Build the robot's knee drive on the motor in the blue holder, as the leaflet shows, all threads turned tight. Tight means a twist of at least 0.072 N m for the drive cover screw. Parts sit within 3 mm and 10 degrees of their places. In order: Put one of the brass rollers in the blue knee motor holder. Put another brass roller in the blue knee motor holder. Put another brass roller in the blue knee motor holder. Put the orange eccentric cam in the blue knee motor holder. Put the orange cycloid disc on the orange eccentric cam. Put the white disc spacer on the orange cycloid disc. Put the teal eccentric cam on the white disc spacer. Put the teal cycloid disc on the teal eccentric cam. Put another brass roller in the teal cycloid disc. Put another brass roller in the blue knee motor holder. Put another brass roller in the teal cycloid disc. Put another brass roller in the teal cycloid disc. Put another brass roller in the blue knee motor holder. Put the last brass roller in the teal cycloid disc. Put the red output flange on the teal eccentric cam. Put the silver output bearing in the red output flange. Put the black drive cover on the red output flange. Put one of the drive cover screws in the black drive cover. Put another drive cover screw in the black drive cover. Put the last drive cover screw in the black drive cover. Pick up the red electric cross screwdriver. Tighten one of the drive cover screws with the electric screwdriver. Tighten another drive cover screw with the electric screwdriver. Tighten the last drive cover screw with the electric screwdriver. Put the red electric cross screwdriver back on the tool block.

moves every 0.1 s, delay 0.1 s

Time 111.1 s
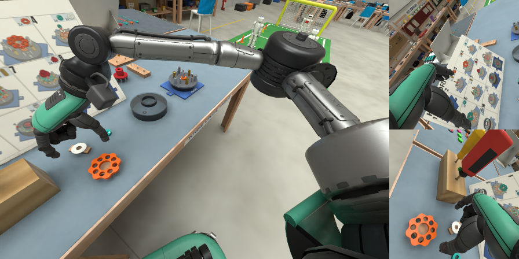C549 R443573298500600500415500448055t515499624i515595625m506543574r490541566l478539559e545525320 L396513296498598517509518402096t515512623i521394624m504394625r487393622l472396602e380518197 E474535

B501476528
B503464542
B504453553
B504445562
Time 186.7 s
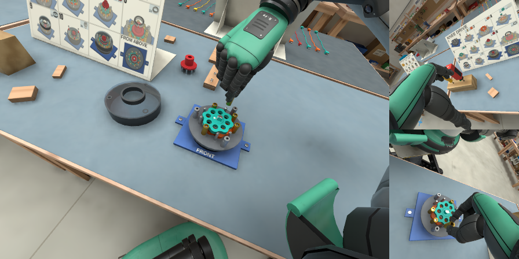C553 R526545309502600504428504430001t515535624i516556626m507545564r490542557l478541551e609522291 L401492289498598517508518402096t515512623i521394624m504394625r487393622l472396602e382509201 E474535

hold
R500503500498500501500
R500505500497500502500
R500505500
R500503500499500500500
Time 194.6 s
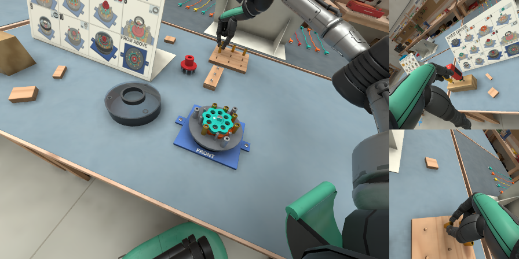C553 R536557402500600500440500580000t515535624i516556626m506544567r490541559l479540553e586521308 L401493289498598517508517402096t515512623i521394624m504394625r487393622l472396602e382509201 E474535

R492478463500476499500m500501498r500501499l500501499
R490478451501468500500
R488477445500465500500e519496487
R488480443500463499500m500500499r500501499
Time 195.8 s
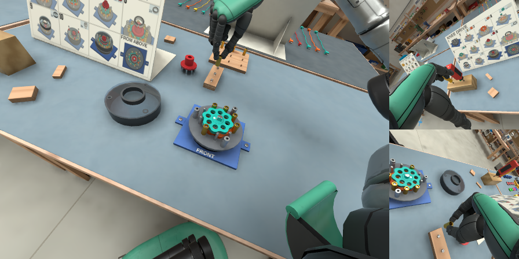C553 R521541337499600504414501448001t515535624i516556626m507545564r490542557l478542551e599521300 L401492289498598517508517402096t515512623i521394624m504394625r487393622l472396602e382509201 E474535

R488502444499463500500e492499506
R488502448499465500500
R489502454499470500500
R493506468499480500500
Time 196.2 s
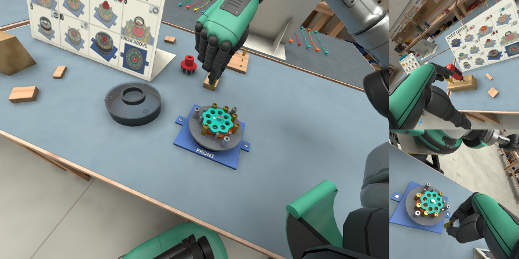C553 R515543312497600504456502410001t515535624i516556626m507545564r490542557l478542551e595521303 L401493289498598517508518402096t515512623i521394624m504394625r487393622l472396602e382509201 E474535

R497509483499489500500
R499507493
hold
hold
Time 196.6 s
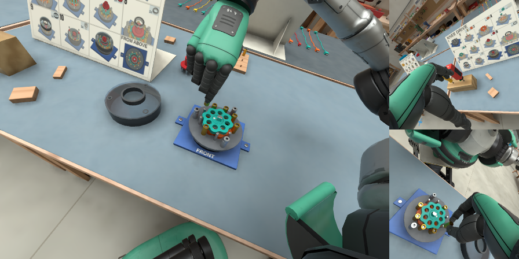C553 R514545307497600503465501406001t515535624i516556626m507545564r490542557l478542551e594522304 L401493289498598517508518402096t515512623i521394624m504394625r487393622l472396602e382509201 E474535

hold
R500502500499500499500
R499504500498500498500
R499504500
R500503499
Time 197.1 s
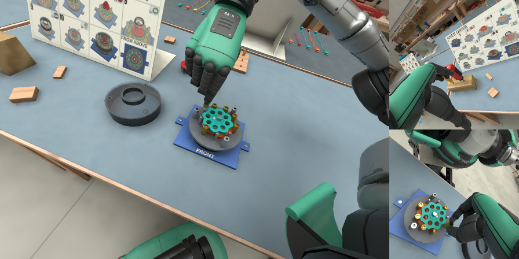C553 R514546307499600501465500406001t515535624i516556626m507545564r490542557l478542551e593522305 L401493289498598517508518402096t515512623i521394624m504394625r487393622l472396602e382509201 E474535

R501503499
R500504500
hold
R499502501
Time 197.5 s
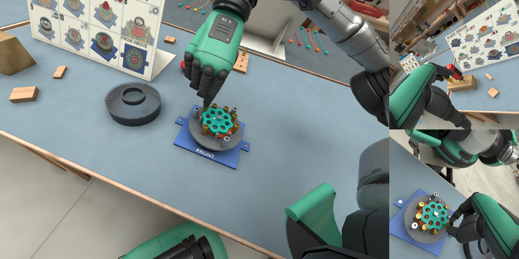C553 R514548307499600501465500406001t515535624i516556626m507545564r490542557l478542551e594523305 L401493289498598517508518402096t515512623i521394624m504394625r487393622l472396602e382509201 E474535

R500503500
R500503500
hold
R500500500
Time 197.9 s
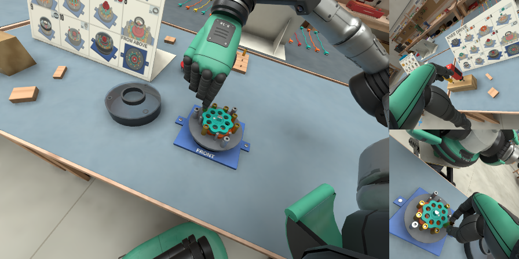C553 R514549308499600501465500406001t515535624i516556626m507545564r490542557l478542551e594523304 L401493289498598517508518402096t515512623i521394624m504394625r487393622l472396602e382509201 E474535

hold
hold
hold
R501501500
R501504500499500501500
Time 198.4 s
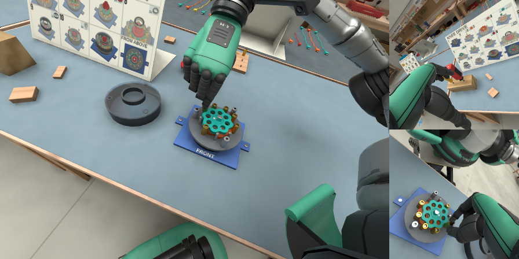C553 R514549308499600501465500406001t515535624i516556626m507545564r490542557l478542551e594523304 L401493289498598517508518402096t515512623i521394624m504394625r487393622l472396602e382509201 E474535

R500507499
R500508499
R501507499t501506498i501494498
Rt500502499i500498499
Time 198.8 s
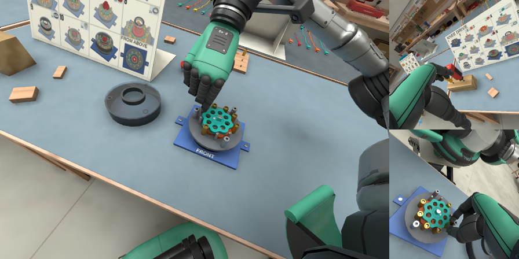C553 R514553307498600500465499406001t515535624i516556626m507545564r490542557l478542551e595524304 L401493289498598517508518402096t515512623i521394624m504394625r487393622l472396602e382509201 E474535

Rt500499500i500501500
R500500500t500499500i500502500
Rt500498500i500502500
Rt500498500i499503500
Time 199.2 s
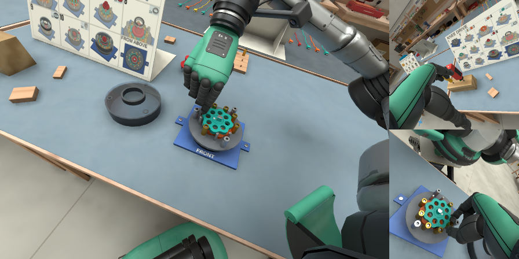C553 R514553307498600500465499406003t515533625i516558626m507545564r490542557l478542551e595525304 L401493289498598517508518402096t515512623i521394624m504394625r487393622l472396602e382509201 E474535

Rt500496500i499506500m500500502r500499501l500499501
Rt500498500i499506500m500498504r500500503l500498504
Rt501500500i499505500m500498505r500499504l500499503
Ri500503500m500500503l501498503
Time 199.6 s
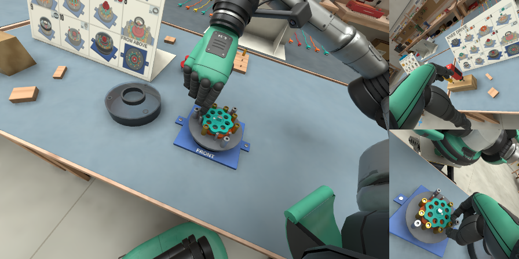C553 R514553307498600500465499406008t514530625i515563626m507543567r490542559l478540554e595525304 L401493289498598517508518402096t515512623i521394624m504394625r487393622l472396602e382509201 E474535

Rm500500502r500497504l501499504
Rm500500502r500498504
Rm500500502
Rm500500502l500500502
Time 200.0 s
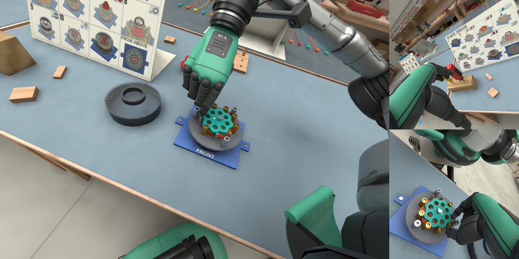C553 R514553307498600500465499406008t515531625i515565625m507543571r490539564l479539559e595525304 L401493289498598517508518402096t515512623i521394624m504394625r487393622l472396602e382509201 E474535

Ri500499500m500500502r500501501
R500499499m499500502r500501501
R500493499m499500502r500501501
R501487503500501500500t500497500i500501500m500500502
R507487517500511500500
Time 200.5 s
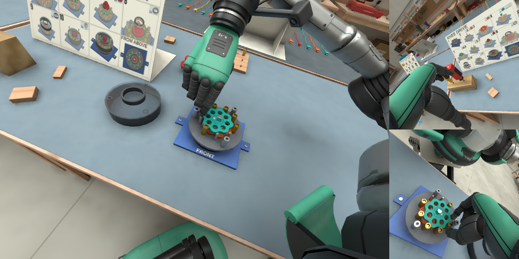C553 R514551307498600500465499406008t515531625i515564626m506543573r490540565l479539560e594524304 L401493289498598517508518402096t515512623i521394624m504394625r487393622l472396602e382509201 E474535

R513490533500523500500m500501501e512496491
R517491546500531500500e517496487
R519491551500535500500
R520491553500536500500
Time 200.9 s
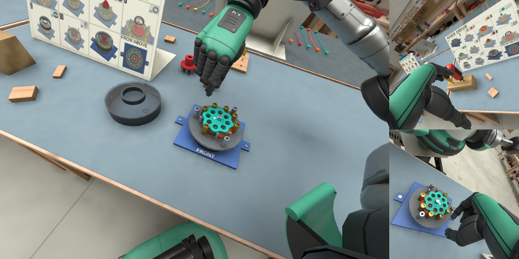C553 R520546323498600500434499425011t515528625i516565626m506544574r490540566l479539560e600522300 L401492289498598517508518402096t515512623i521394624m504394625r487393622l472396602e382509201 E474535

R520492554500536500500
R520495554501537499500
R520497554501537499500
R520498553501537500500
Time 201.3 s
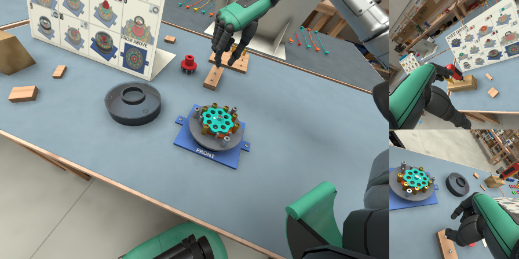C553 R528544346499600500404499471012t515528625i516565626m506544574r490540566l479539560e602523298 L401492289498598517508518402096t515512623i521394624m504394625r487393622l472396602e382509201 E474535

R519499554501536500500e499495501
R519500554501536499500
R519501554501537499500
R519504554501537500500
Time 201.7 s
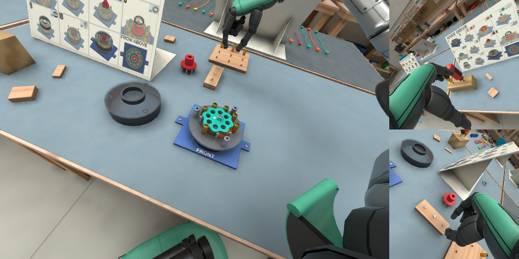C553 R538544373500600500405500531012t515528625i516565626m506544574r490540566l479539560e601521299 L401492289498598517508518402096t515512623i521394624m504394625r487393622l472396602e382509201 E474535

R519507554501537500500
R519510554500537499500
R518512554500536499500
R517512550501534499500e477495514
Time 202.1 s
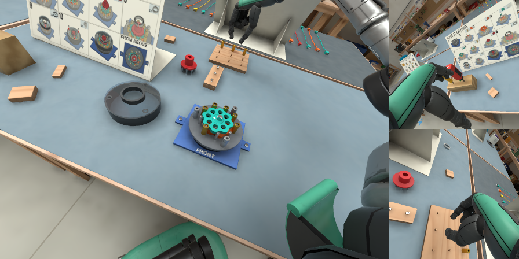C553 R546547393499600499430500572012t515528625i516565626m506544574r490540566l479539560e593520305 L401492289498598518508518402096t515512623i521394624m504394625r487393622l472396602e382509201 E474535

R515512544501530499500e476494512
R510511529502520499500
R504513515502511499500
R501508506
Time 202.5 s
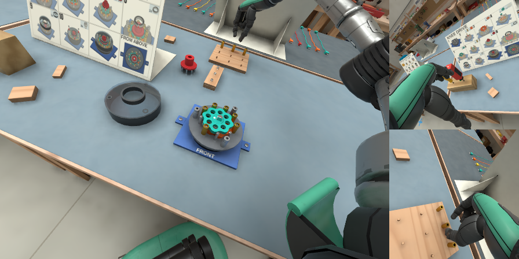C553 R552552409500600499461500592012t515528625i516565626m506544574r490540566l479539560e586519309 L401492289498598517508517402096t515512623i521394624m504394625r487393622l472396602e382509201 E474535

hold
R500499500500500500500
hold
hold
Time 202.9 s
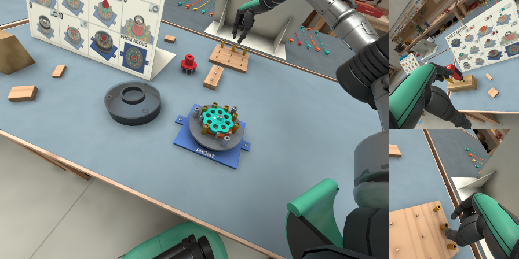C553 R552553410500600500463500593012t515528625i516565626m506544574r490540566l479539560e585519309 L401492289498598517508518402096t515512623i521394624m504394625r487393622l472396602e382509201 E474535

R499503500
R500507500
R500513500
R500517500
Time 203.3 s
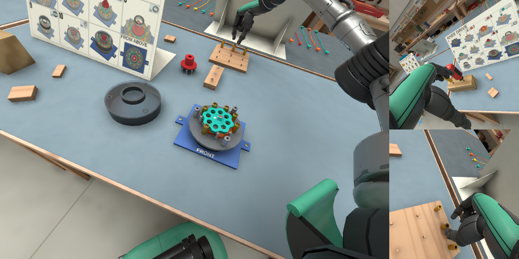C553 R552556410500600500463500593012t515528625i516565626m506544574r490540566l479539560e586520309 L401492289498598517508518402096t515512623i521394624m504394625r487393622l472396602e382509201 E474535

R500512500
hold
R500499499
Rt500504500i500497500
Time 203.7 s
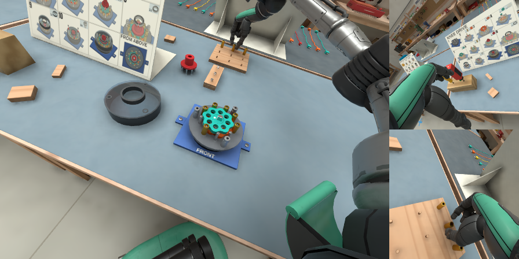C553 R552560410500600500463500593012t515528625i516565626m506544574r490540566l479539560e586522309 L401492289498598517508518402096t515512623i521394624m504394625r487393622l472396602e382509201 E474535

Rt500506500i500495500
Ri500495500
Rt499505500i500494500
Rt500505500i501494500
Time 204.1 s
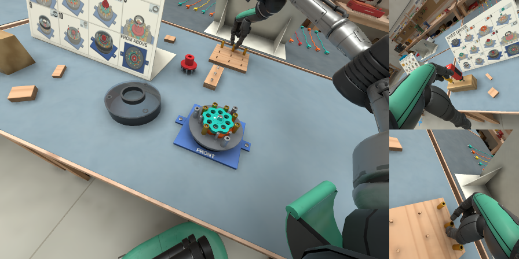C553 R552560410500600500463500593003t515534625i516560626m506544574r490540566l479539560e586522309 L401492289498598517508518402096t515512623i521394624m504394625r487393622l472396602e382509201 E474535

Rt500505500i501494500
Rt501503499i501497499
Rt501507497i501493497m500500498r500500498l500501498
Rt501508497i501492497m500500497r500500497l501500497
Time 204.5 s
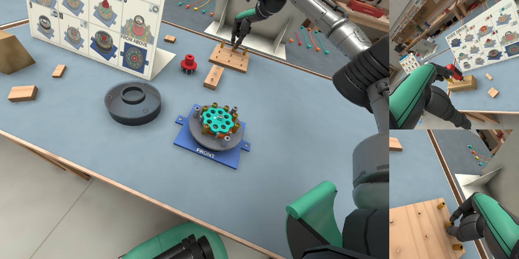C553 R552559410500600500463500593001t515535625i516558626m506544574r490540566l479539560e586522309 L401492289498598517508518402096t515512623i521394624m504394625r487393622l472396602e382509201 E474535

Rt501510497i501491497m500500497l501500497
Rm500500497r500500497l501500497
Rm500500497r500500497
Rm500500497l500500498
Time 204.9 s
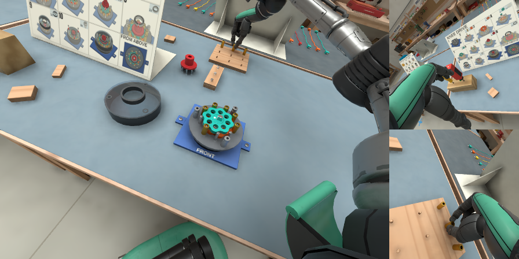C553 R552560410500600500463500593000t515536624i516557626m506544570r491540561l479539555e586522309 L401492289498598517508518402096t515512623i521394624m504394625r487393622l472396602e382509201 E474535

R500498500m500500497r499500497l500500498
R500489500
R499479497500499500500m500500497r500501498l500501498
R494478481500491500500
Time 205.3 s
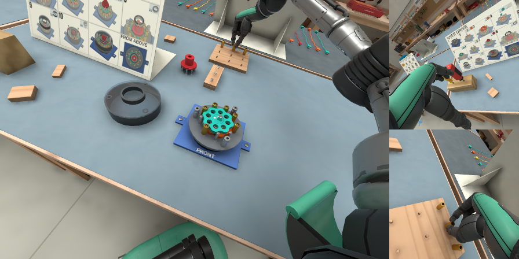C553 R552557410500600500463500593000t515536624i516557626m506544567r490540559l479539554e586520309 L401492289498598517508517402096t515512623i521394624m504394625r487393622l472396602e382509201 E474535

R488480464501482500500
R484480452501475500500m500501498r499501499l500501499
R481479446500472500500
R480480444500471500500e523498482
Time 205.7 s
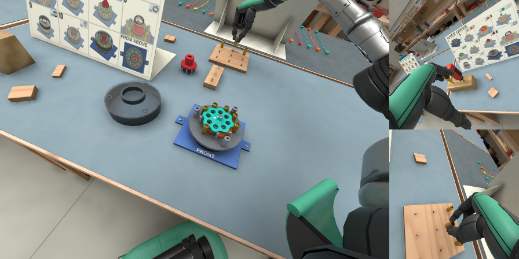C553 R546548394500600502438499579000t515536624i516557626m506545565r490541558l478541552e598521301 L401492289498598517508518402096t515512623i521394624m504394625r487393622l472396602e382509201 E474535

R480482443500470500500r500501499
R480488442499470500500
R479495442499469500500
R479499442499469501500
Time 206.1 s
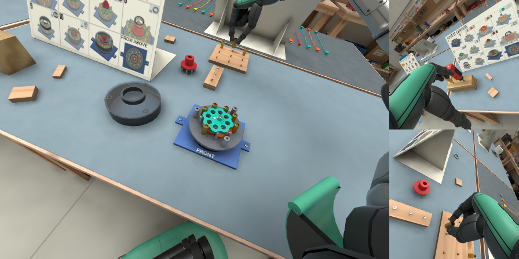C553 R537542370500600503411499545001t515536624i516557626m506545564r490542557l478541552e605521295 L401492289498598517508518402096t515512623i521394624m504394625r487393622l472396602e382509202 E474535

R479499441499469501500
R479499440499469501500
R478500440499469500500
R478501441499469500500
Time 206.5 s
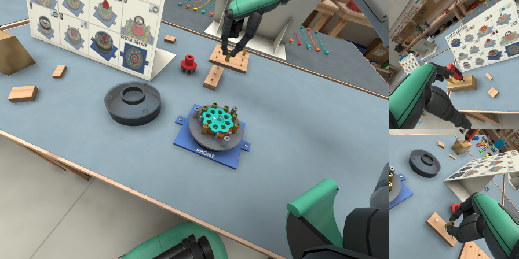C553 R528542344498600503400498501001t515536624i516557626m506545564r490542557l478541552e608523291 L401492289498598517508517402096t515512623i521394624m504394625r487393622l472396602e382509201 E474535

R478501441499468501500
R479501441499469501500e498496503
R479501441499470501500
R480501445499471501500
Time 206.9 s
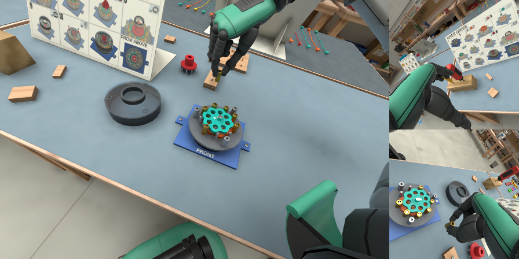C553 R517542316497600502412498452001t515536624i516557626m506545564r490542557l478541552e607522293 L401492289498598517508518402096t515512623i521394624m504394625r487393622l472396602e382509201 E474535

R483503452499474500500
R488506468499483500500
R494508484499492500500
R498506494
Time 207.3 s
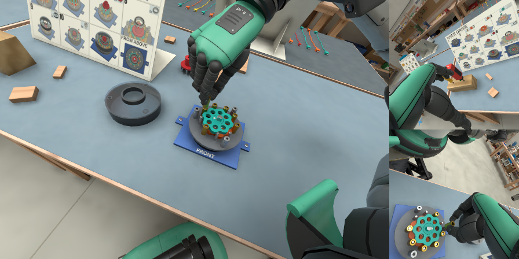C553 R512544302496600501428498431001t515536624i516557626m506545564r490542557l478541552e604522296 L401493289498598517508517402096t515512623i521394624m504394625r487393622l472396602e382509201 E474535

R499502498499499501500
hold
hold
R501501500498500501500t502509498
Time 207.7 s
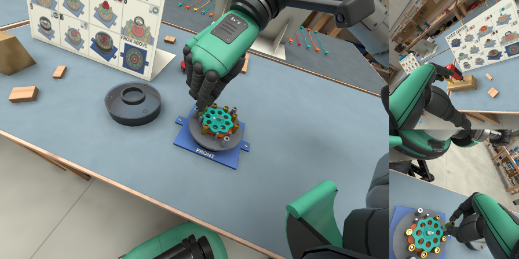C553 R512545301496600500429497430001t515536624i516557626m506545564r490542557l478541552e604522296 L401492289498598517508518402096t515512623i521394624m504394625r487393622l472396602e382509201 E474535

R502503500497500503500
R502504501497500504500
R502504500497500504500
R501502500498500503500
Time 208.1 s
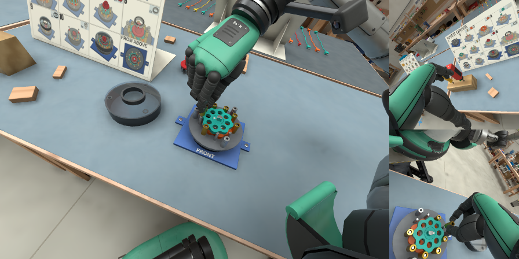C553 R512547301491599496429490430001t515536625i516557626m506545564r490542557l478541552e606523294 L401492289498598517508518402096t515512623i521394624m504394625r487393622l472396602e382509201 E474535

R501501500
R500501500
R500502500
R500502499
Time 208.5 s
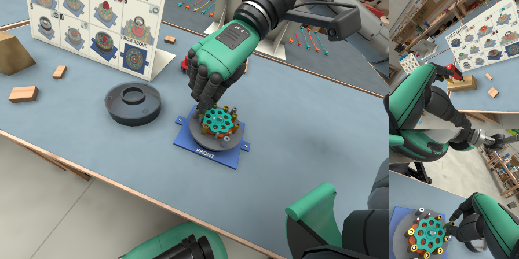C553 R512547301489599495429489430001t515536625i516557626m506545564r490542557l478541552e606524294 L401492289498598517508518402096t515512623i521394624m504394625r487393622l472396602e382509201 E474535

R500503499
R499503500
R499502500
R499502500
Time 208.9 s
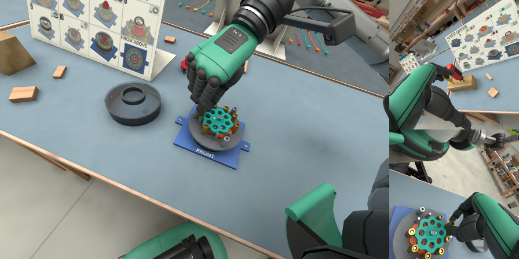C553 R512549301490599495429489430001t515536625i516557626m506545564r490542557l478541552e606524294 L401492289498598517508518402096t515512623i521394624m504394625r487393622l472396602e382509201 E474535

R500503499
hold
hold
hold
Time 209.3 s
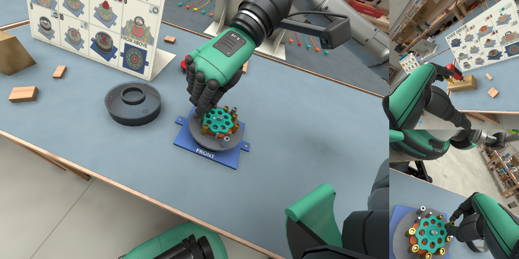C553 R512550301490599495429489430001t515536625i516557626m506545564r490542557l478541552e606524294 L401492289498598517508518402096t515512623i521394624m504394625r487393622l472396602e382509201 E474535

hold
R500500500
R500501500
R501505500
R501509499501500500500t501507498i501494498
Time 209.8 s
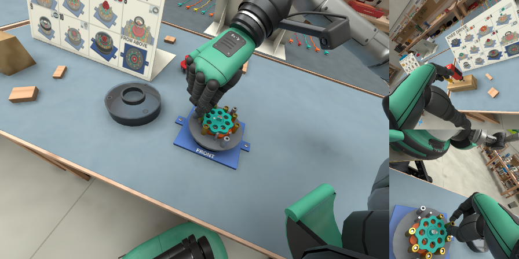C553 R512550301490599495429489430001t515536625i516557626m506545564r490542557l478541552e607524293 L401492289498598517508518402096t515512623i521394624m504394625r487393622l472396602e382509201 E474535

R501507499t500502499i500498499
Rt500499500i500501500
Rt500498500i500501500
Rt500498500i500502500
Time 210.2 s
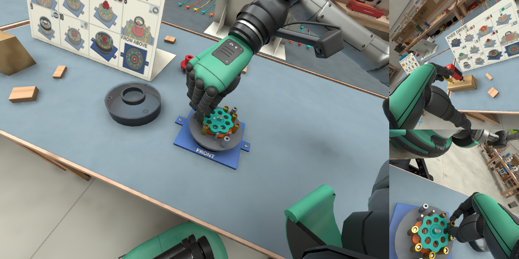C553 R512553301490599496429490430002t515535625i516559626m506545564r490542557l478541552e607525293 L401492289498598517508518402096t515512623i521394624m504394625r487393622l472396602e382509201 E474535

Rt501497500i500502500
Rt500495500i499504500m500500502r500499501l500500501
Rm500501503r500500503l500499504
Rm500499506r500499504l500499503
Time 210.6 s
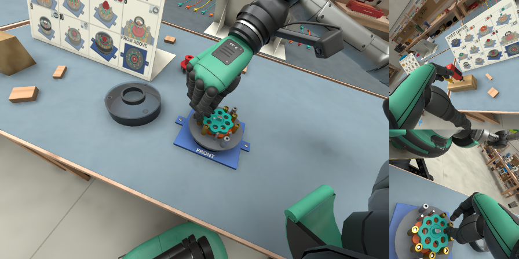C553 R512553301490599496429490430008t515530625i515562626m506546566r490542558l478541553e607525293 L401493289498598517508518402096t515512623i521394624m504394625r487393622l472396602e382509201 E474535

Rm500499504l501497504
Rr500499506l501499503
Rm500499504l501499503
hold
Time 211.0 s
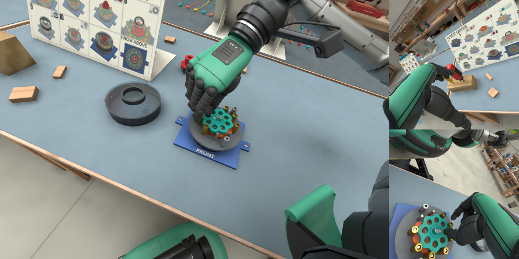C553 R512553301490599496429490430009t515530625i515563626m506544570r490540564l479539557e607525293 L401493289498598517508518402096t515512623i521394624m504394625r487393622l472396602e382509201 E474535

Rt500500499m500499504r500500502l500500502
Rm500500502
Rt500501500
R500498500
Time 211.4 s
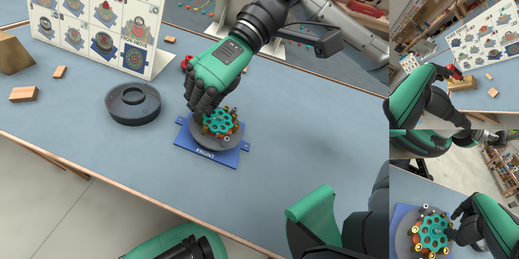C553 R512553301490599496429490430008t515530624i515563626m507543574r490540566l478539559e607525293 L401493289498598517508518402096t515512623i521394624m504394625r487393622l472396602e382509201 E474535

R500493500
R502488504500502500500t500498500i500502499
R509488518500510500500i500502500
R517491535500519499500i500502500
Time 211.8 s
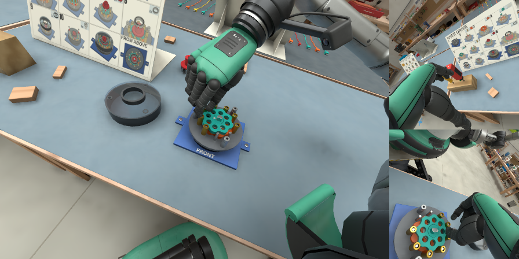C553 R514549305489599497425490435010t515529624i515564625m507544574r490540566l478539559e608524292 L401493289498598517508518402096t515512623i521394624m504394625r487393622l472396602e382509201 E474535

R523492547500525498500
R526491552500529498500
R527491554500530498500
R527492555501530498500
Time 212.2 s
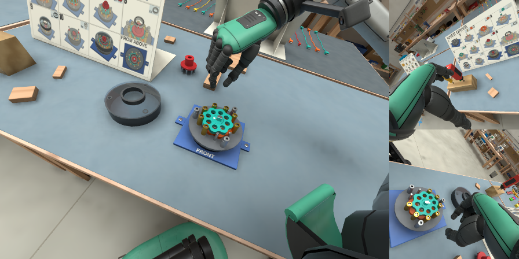C553 R526545330492600500403492476011t515528624i515565625m507544574r490540566l478539559e612525287 L401492289498598517508518402096t515512623i521394624m504394625r487393622l472396602e382509201 E474535

R527495556501530498500
R527498556500531498500
R527499556500531498500
R527499556500530498500e497496506
